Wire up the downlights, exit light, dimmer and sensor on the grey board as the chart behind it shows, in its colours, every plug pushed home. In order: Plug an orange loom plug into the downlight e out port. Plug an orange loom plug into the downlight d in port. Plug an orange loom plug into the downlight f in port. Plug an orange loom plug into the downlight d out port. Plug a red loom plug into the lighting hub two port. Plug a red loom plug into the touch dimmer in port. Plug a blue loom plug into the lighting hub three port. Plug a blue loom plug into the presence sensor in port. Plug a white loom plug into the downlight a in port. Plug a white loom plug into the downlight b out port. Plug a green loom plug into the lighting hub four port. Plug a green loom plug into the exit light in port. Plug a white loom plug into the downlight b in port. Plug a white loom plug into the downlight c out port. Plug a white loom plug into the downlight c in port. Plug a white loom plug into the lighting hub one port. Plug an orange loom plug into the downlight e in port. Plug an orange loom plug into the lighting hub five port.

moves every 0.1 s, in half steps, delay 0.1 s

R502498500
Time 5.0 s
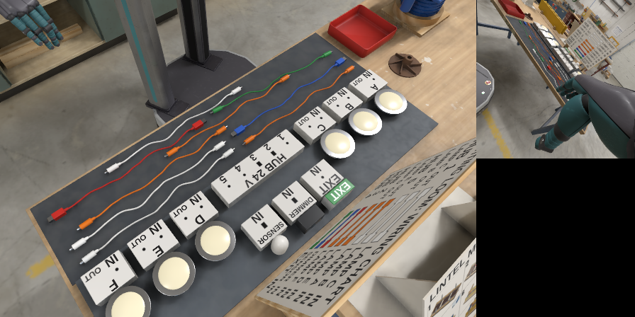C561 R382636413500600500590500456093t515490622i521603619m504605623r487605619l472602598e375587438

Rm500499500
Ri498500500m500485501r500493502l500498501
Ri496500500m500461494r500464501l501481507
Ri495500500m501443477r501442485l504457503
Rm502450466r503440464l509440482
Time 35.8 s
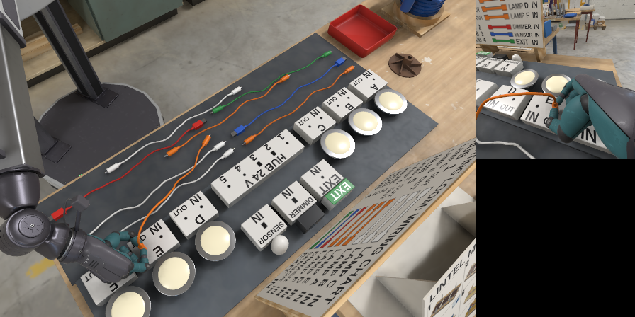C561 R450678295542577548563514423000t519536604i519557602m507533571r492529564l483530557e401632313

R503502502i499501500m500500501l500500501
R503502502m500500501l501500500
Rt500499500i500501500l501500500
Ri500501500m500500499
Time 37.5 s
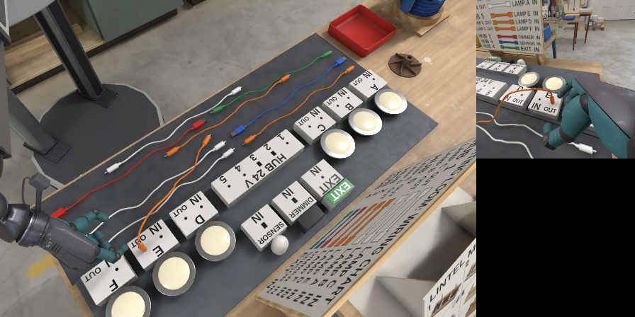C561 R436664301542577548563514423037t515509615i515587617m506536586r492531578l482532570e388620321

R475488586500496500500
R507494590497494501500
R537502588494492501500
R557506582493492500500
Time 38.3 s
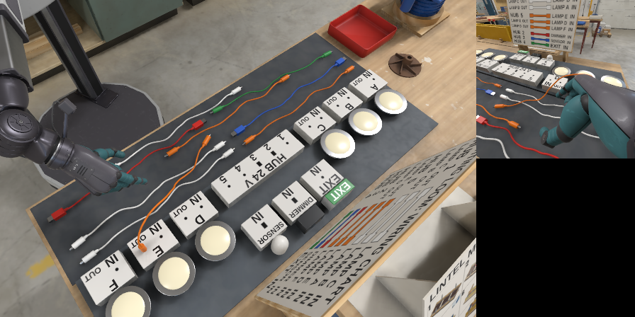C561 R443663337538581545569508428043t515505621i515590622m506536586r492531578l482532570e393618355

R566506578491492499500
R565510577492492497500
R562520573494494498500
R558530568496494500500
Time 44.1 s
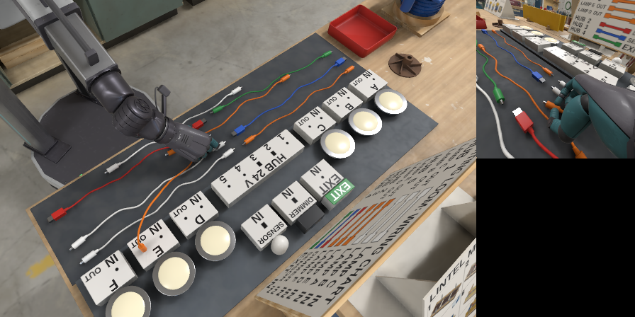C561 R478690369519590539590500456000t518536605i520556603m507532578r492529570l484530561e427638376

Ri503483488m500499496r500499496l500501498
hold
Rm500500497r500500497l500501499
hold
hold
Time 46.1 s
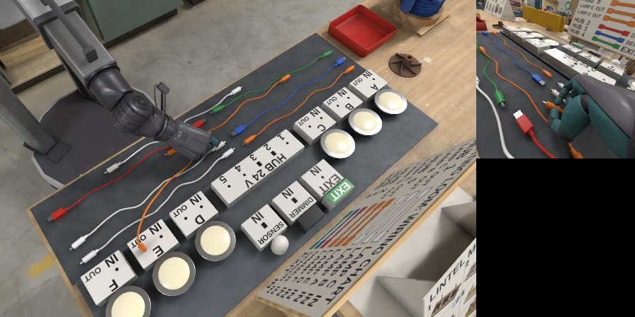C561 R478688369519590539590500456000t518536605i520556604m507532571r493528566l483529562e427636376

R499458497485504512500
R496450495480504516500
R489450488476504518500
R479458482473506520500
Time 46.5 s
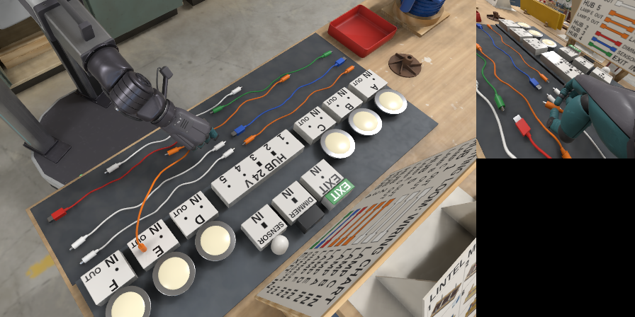C561 R477679368511596528588503453000t518536605i520556604m507532571r493528566l483529562e428626380

R470470476473506520500
R466478471474506522500
R464482467473506523500
R464482467470506524500
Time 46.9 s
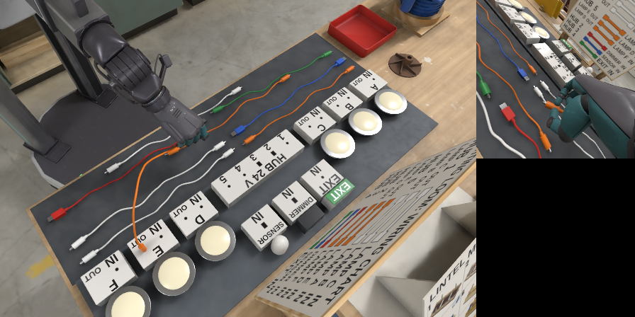C561 R470672362496600508585507448000t518536605i520556604m507532571r493528566l483529562e428616385

R465484470472506522500
R466484468472508522500
R472486466470508524500
R485488464470506524500
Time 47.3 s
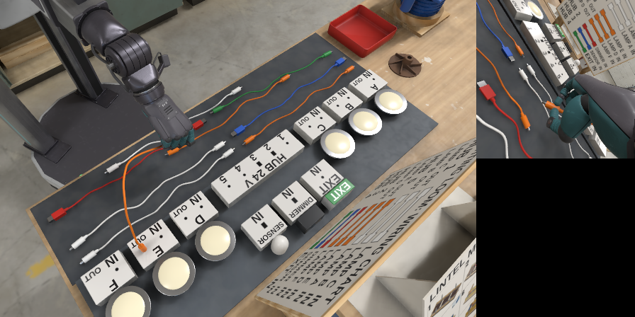C561 R461668354480597488581509442000t518536605i520556604m507532571r493528566l483529562e428612389

R503492462473506523500
R517494459473506523500
R525496457470506524500
R530498457470508524500
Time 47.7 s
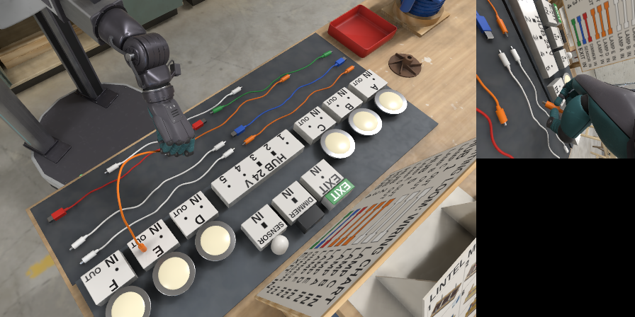C561 R462666345464588470577510436000t518536605i520556604m507532570r493528566l483529562e436613390

R531498458472508522500
R530498457472506522500
R531498456472506522500
R531498456472506522500
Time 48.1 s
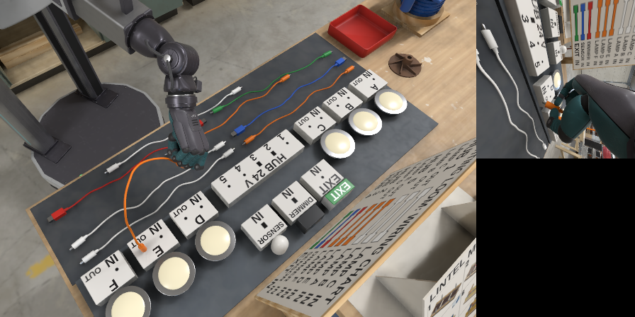C561 R467664335448573455571508430000t518536605i520556604m507532571r493528566l483529562e450617389

R529498455473506523500
R529500455472506525500
R528506456472506522500
R527514458473506520500
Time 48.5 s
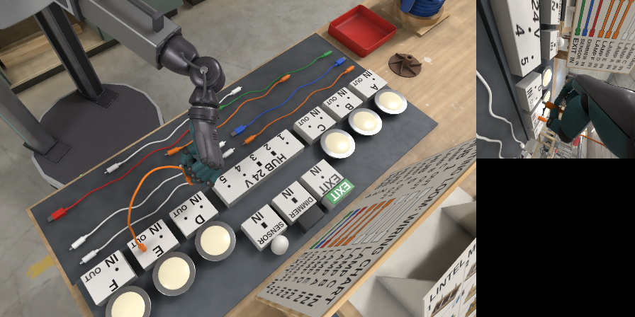C561 R473663325435553445567505426000t518536605i520556604m507532571r493528566l483529562e464625385

R524526466478504516500
R519532474482502513500
R511532483489502510500
R506526490494502506500
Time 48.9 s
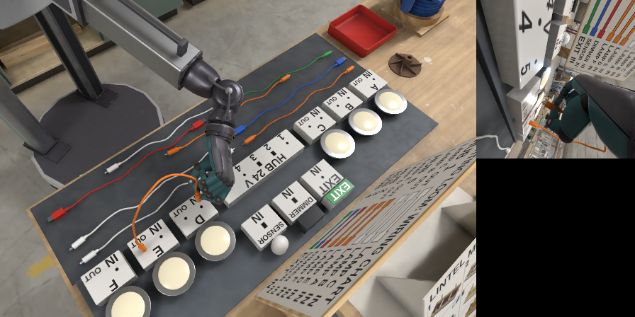C561 R477667318428537441564501423000t518536605i520556604m507532571r493528566l483529562e474637382

R503516495
hold
hold
hold
hold
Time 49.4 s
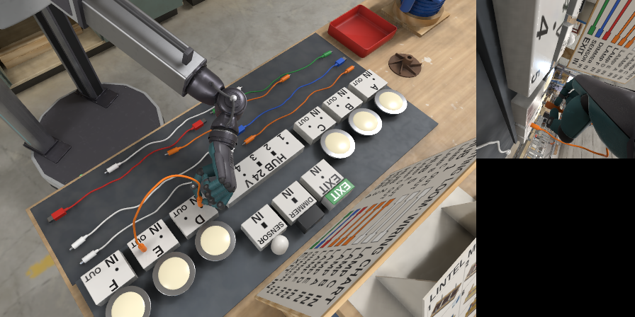C561 R478670318427534441563501423000t518536605i520556604m507532571r493528566l483529562e476642381

R500504500499500502500
R500510500496500502500
R498510499
R498508499497498501500
hold
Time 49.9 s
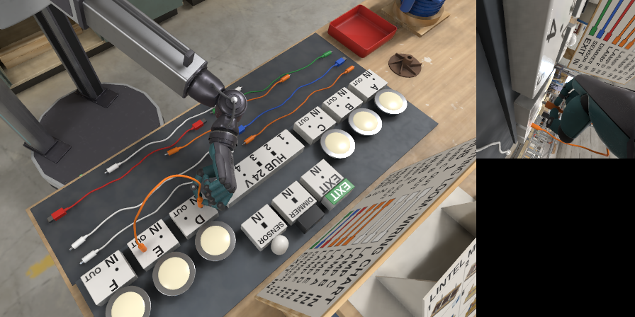C561 R478671318427533440563500423000t518536605i520556604m507532571r493528566l483529562e476644381

R501506498
R501508498
R500508500
R500506500
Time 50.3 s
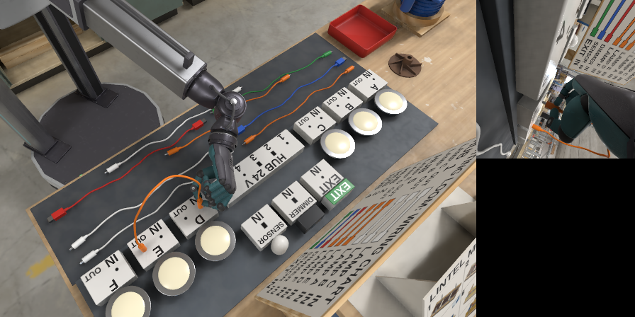C561 R478673318427532439564499423000t518536605i520556604m507532571r493528566l483529562e475645381

R501508498
hold
hold
hold
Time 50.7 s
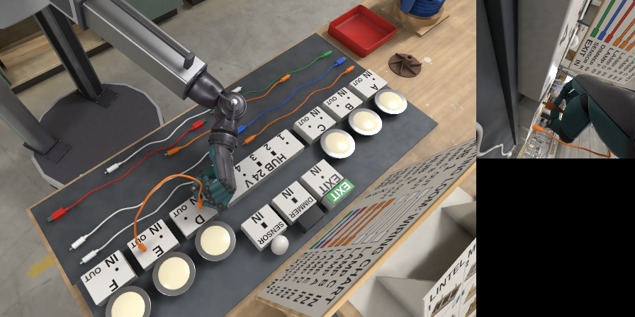C561 R478673318427532439564499423000t517536605i520556604m507532571r493528566l483529562e476646381

R498502499
R498496499
R499492497
R499490497
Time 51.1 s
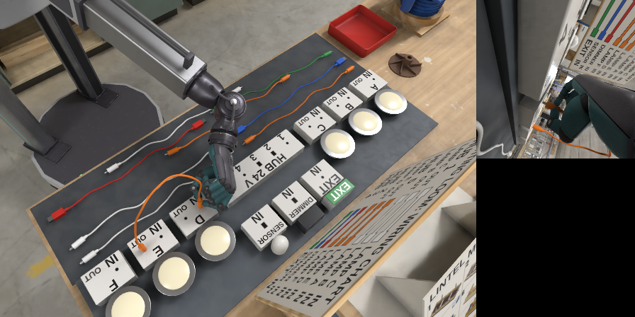C561 R478673318427532439564499423000t517536605i520556604m507532571r493528566l483529562e475645381

hold
R500498500
hold
hold
hold
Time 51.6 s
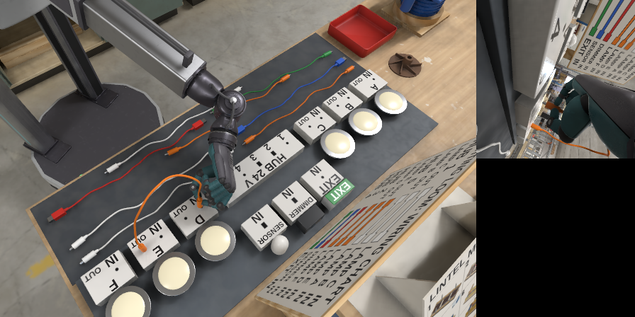C561 R478672318427532439564499423000t517536605i520556604m507532571r493528566l483529562e475644381

R502500501499502502500
R503502502496502502500
R502502504494500501500
R501502503
R502504501
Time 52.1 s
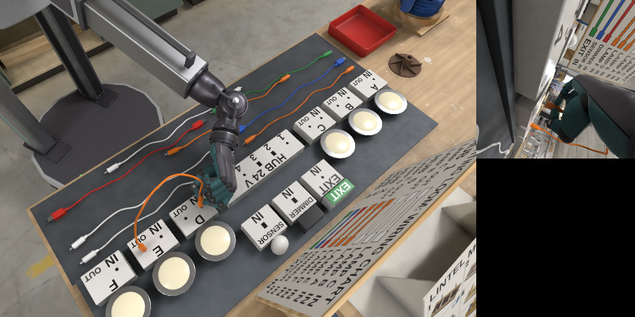C561 R478672318427530439564498423000t517536605i520556604m507532571r493528566l483529562e476646382

R501506498
R501506498
R500506500
R500506500
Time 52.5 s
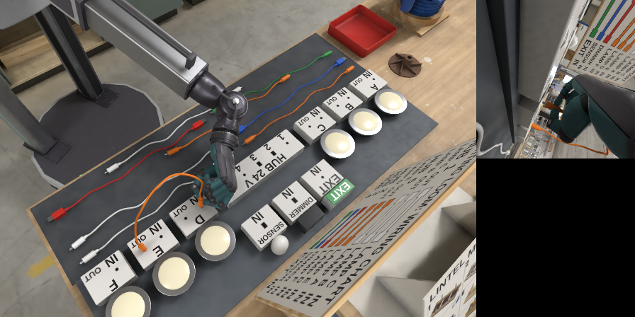C561 R478673318427530439564498423000t517536605i520556604m507532571r493528566l483529562e476647382

R499506497
R499506497
hold
hold
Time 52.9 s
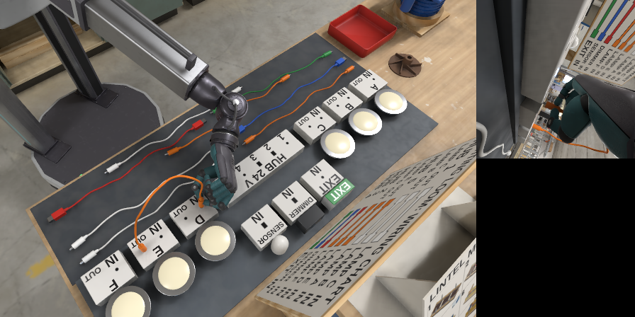C561 R478674319427530439564498423000t517536605i520556604m507532571r493528566l483529562e476648382

hold
hold
R499504497t501507496i501494496m500504515r498503511l499503508
R498510496t502514491i502488491m500502512r499502507l500503505
R499512494t503521485i504482485m500501504r499501501l500502500
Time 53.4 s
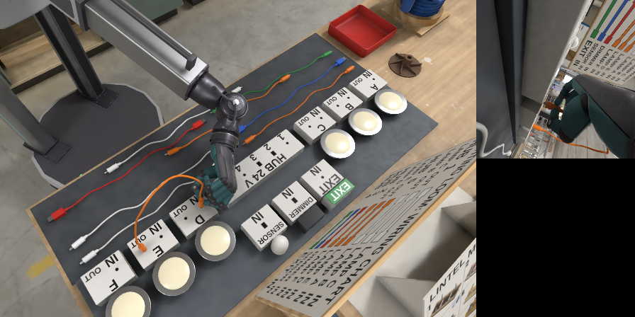C561 R478674319427530439564498423000t517536605i520556604m507534579r492529572l482530566e476648382

R499514494m500499496r500499496l502500496
R498514496r500499496l502500496
R498514496m500499496r500499496l502500496
R499516494t505521485m500499496r500499496l501500496
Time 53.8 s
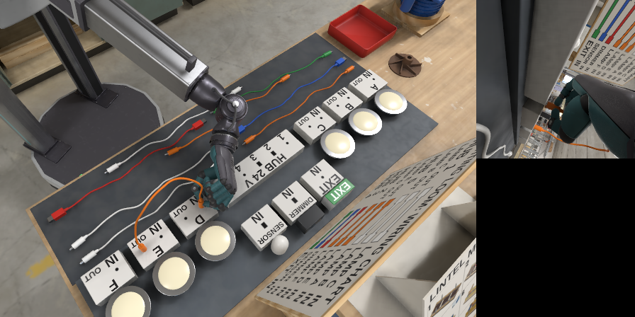C561 R478675318427530439564498423000t516537605i519556604m507534578r492529570l483531562e476649382

R500516496
R499512497m500499496r500500496l500500497
R499514497
Rm500500497r500500497
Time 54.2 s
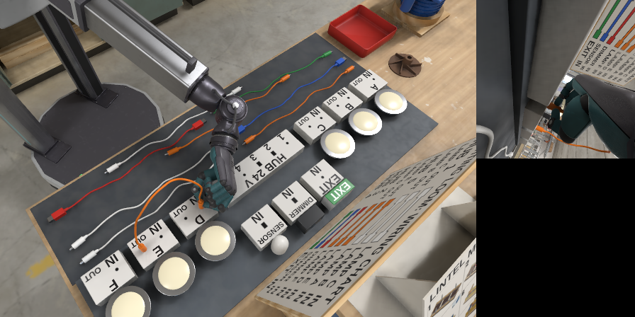C561 R478676318427530439564498423000t515537605i519556604m507532573r492528566l483531558e476650382

hold
hold
hold
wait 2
R501502498t504514492i503488492
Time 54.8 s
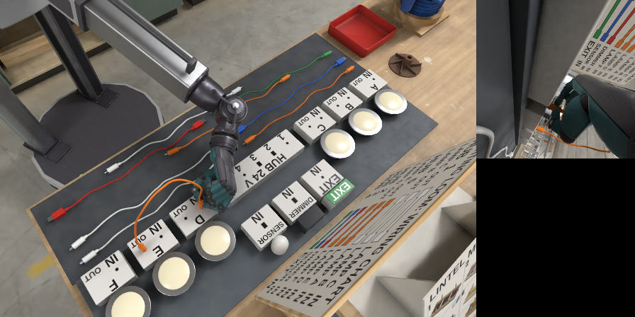C561 R478676318427530439564498423000t515537605i519557604m507533571r492528564l482531557e476650381

R499502497t501502499i501498499
Rt500499500i500501500r500500501
Rr500500501
Rt500499500i500501500r500500499
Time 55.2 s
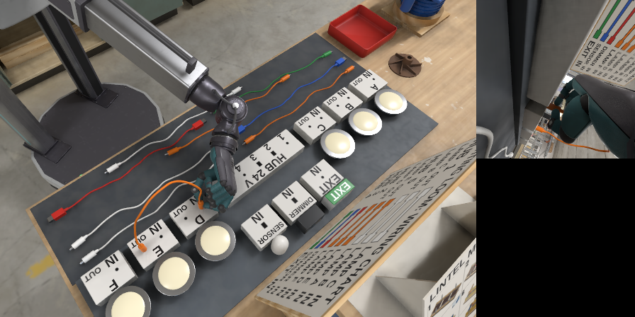C561 R478676318427530439564498423000t515536605i519557604m507533571r492528565l482531557e476649381

Rt500498500i500501501r500500499
Rt500495500i499504501
Rt501491500i498510501m500501507r499501505l500501504
Rt502491501i498513501m500502509r499501506l500500508
Rt502496500i499507500m500500508l500501510
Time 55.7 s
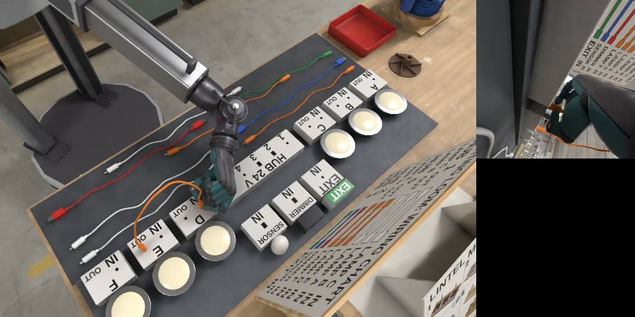C561 R478676318427530439564498423000t515532605i519560605m507533571r493528564l483531557e476650381

Rt501500499i500501500m499502507r500502507l500500505
R505496503t501502498i500499499m499503508r500502507l500501507
R516484512t501505498i501496499m499502505r500501504l500501504
R523470527t500502500i500498500m500501503r499501503l500501504
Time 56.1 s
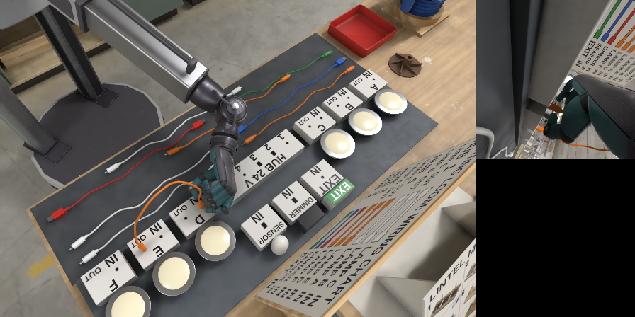C561 R478676318427530439564498423010t517526605i517569605m507534582r492530574l482531566e476649382

R523454546t500502499i500497499r499500500l500501501
R508448562t501505498i501494497m500499497r500499496l501500498
R476456570t500499500i500500501m500501501r501500500l501500501
R451464576i500502501r500500501
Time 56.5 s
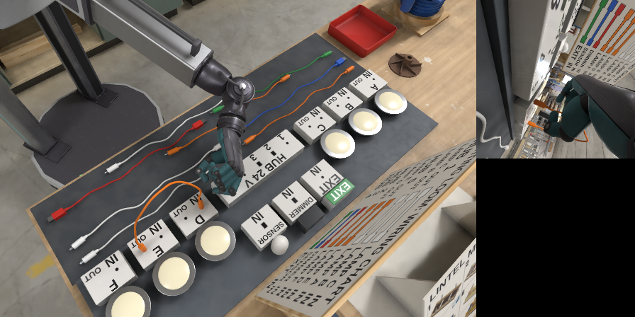C561 R482667327427530439564498423004t518531603i518565604m506535585r491531577l482532569e479642390

R439470577
R439476577502502497500
R443486575509502489500
R451496569518502483500
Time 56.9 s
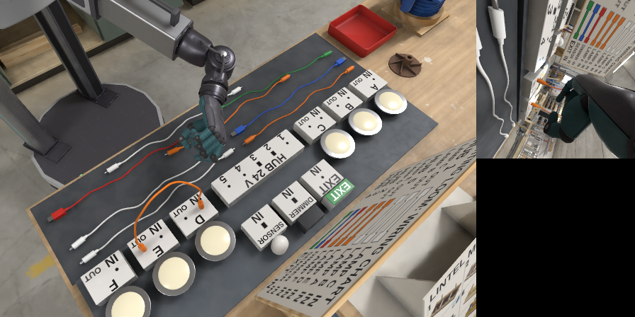C561 R470660344427531439564497423008t517529604i518567605m506537587r491531578l482532570e466635406

R464506556524500477500
R475516543525500476500
R480524535521502478500
R484528528518502483500
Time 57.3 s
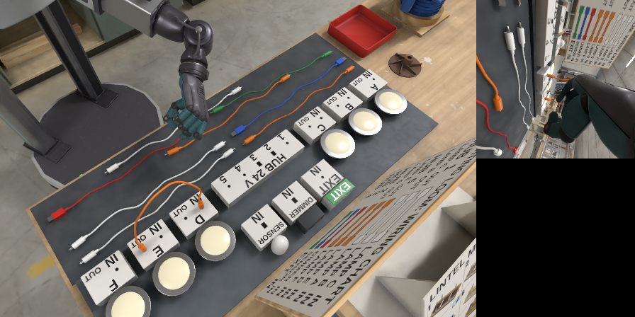C561 R463661356433548443564499423008t517529604i518567605m506537587r491531578l482532570e454627415

R490532520512500489500
R495528511506500494500
R497518505
hold
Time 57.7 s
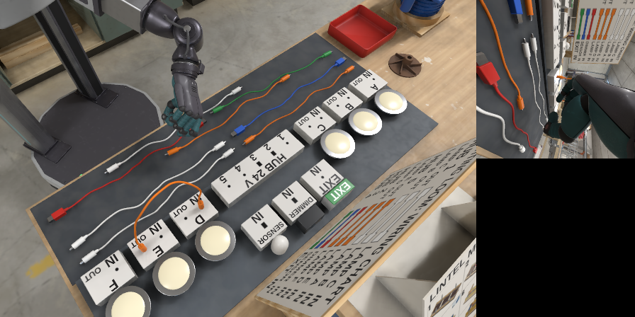C561 R460668362439560449564500423008t517529604i518567605m506537587r491531578l482532570e449628417

hold
R499516497500506500500
R499534494500510500500
R497550493501514498500
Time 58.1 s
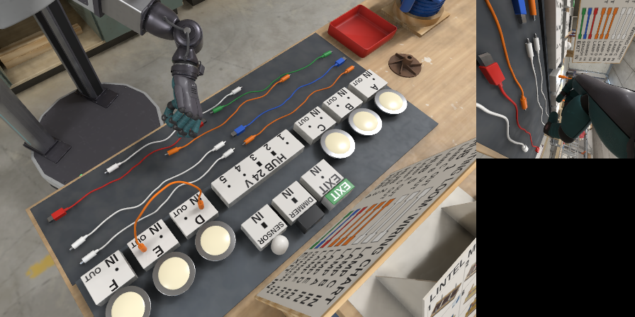C561 R459671363438561450562500422008t517529604i518567605m506537587r491531578l482532570e450630417

R494560494503518499500
R494558494502518501500
R494554494500516500500
R496542495501510498500
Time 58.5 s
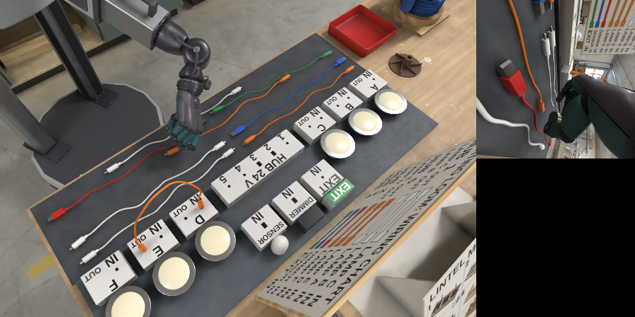C561 R458682362433561459553500415008t517529604i518567605m506537587r491531578l482532570e454639414

R496532495
R498520496502502501500
R499510497
hold
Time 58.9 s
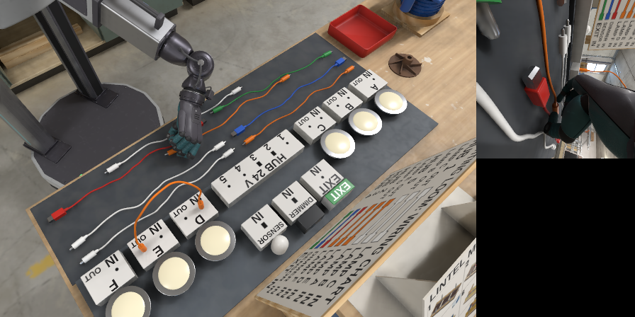C561 R457689361431562462548500412008t517529603i518567605m506537587r491531578l482532570e456645413

hold
Rt502501501i500499500
Rt501504501i500495499
R499504497i500495500
Rt502504501i501496500
Ri500496500
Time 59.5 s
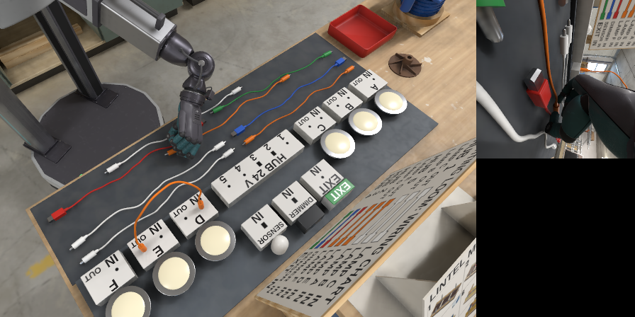C561 R457689362431562463548501412004t515531603i518563604m506537587r491531578l482532570e456646413

Ri501495499
Rt502503501i501495499
Rt502498501i501495499
Ri501495498
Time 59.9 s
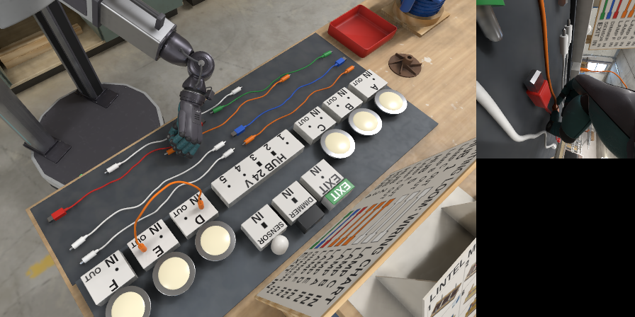C561 R457689362431562462548501412000t515533604i519559604m506537587r491531578l482532570e456645413

Rt502500500i500499499
Rt503508497i501494496m500499498r500500498l501500499
Rt503514494i502489492m500498496r500499496l501499497
Rt504518491i504485489m500498496l502499496
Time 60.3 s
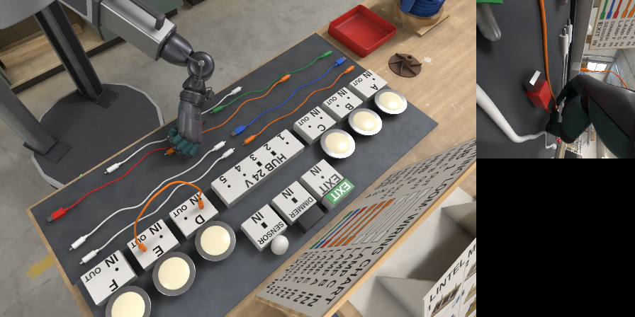C561 R457689362431562463548501412000t516533603i519557603m506536586r491531578l482532570e456646413

Rt504517491i503484489m500498496r500499496l502499496
Rt504517490m500498496r500499496l502500496
Rt504517489i504484488m500499496r500499496l501499496
Rt504517489i504483488m500499496r500499496l501499496
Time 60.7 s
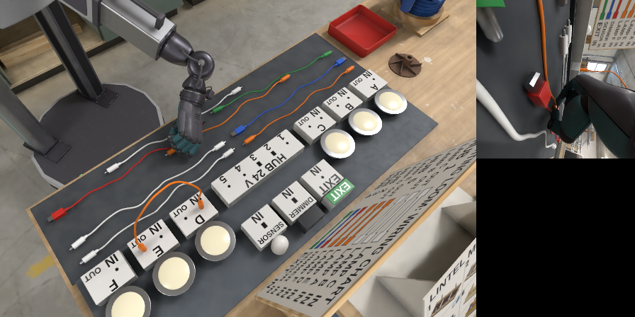C561 R457689362431562462548501412000t516536604i519557603m506534582r492530574l483531566e456645413

Rm500499496r500499496l501500496
Rm500499496r500499496
Rt504517488i504483487m500499496r500499496
Rm500499496r500499496l500500498
hold
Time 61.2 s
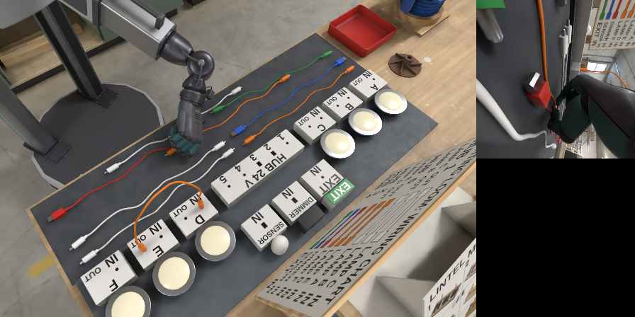C561 R457689362431562462548501412000t515536604i519557604m507532574r492528568l484530559e456645413

Rm500500497r500500497l500501499
Rr500500497l501500505
hold
hold
Rl501500504
Rl501500504
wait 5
R500502496
R500498496
R500492496
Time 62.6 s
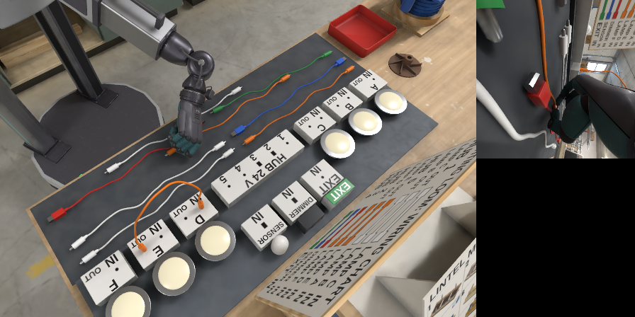C561 R457689362431562462548501412000t516536605i519557604m507532571r492528567l483529561e456645413

R499484497
R499474497501500498500
R498464496502500497500
R489450488504500493500
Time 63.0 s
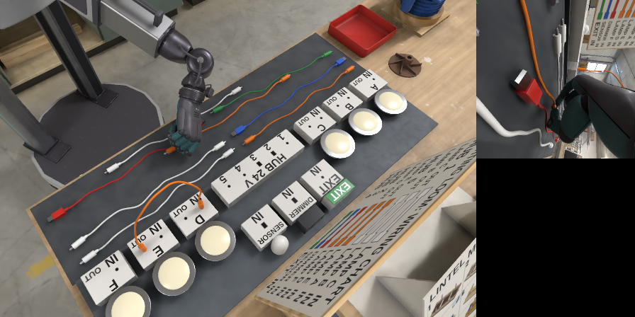C561 R457687361431562463548501412000t517536605i519557604m507532571r492528567l483529561e455642413

R475442477506500490500
R450454459510500488500
R429474440512500484500
R418486431512500484500
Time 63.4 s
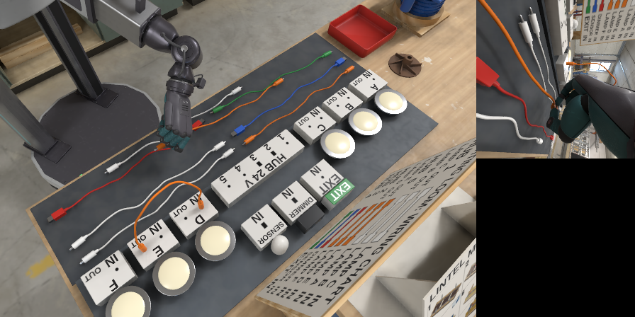C561 R453676358435567465548502412000t518536605i519556603m507532571r492528567l483529561e447630408

R417490430512500484500
R420492432512498484500
R417492430511498483500
R418492428511500483500
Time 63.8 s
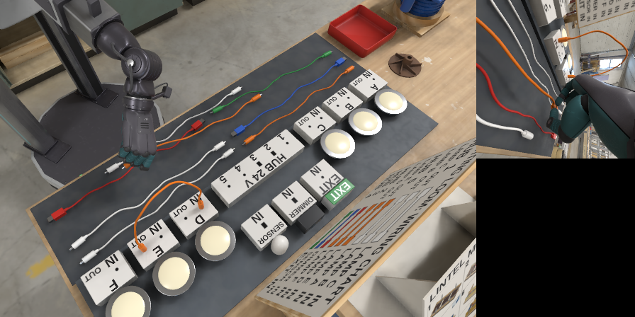C561 R434673342445579474549505413000t518536605i519556603m507532571r492528567l483529561e427623394

R418494431511500486500
R417494430511500486500
R419492429511500483500
R422492429512500481500
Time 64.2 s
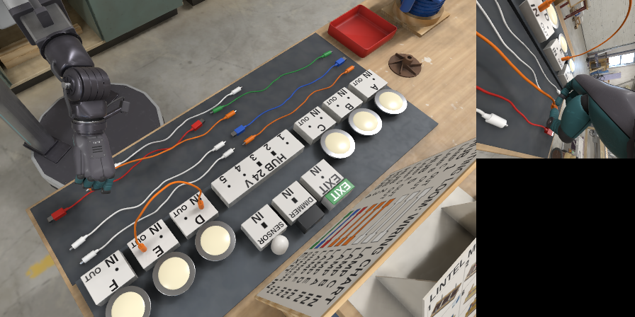C561 R416672328455587481550507414000t518536605i519556603m507532571r492528567l483529561e408619379

R428492427515500481500
R459492434518500479500
R495490442521500475500
R525490454520500472500
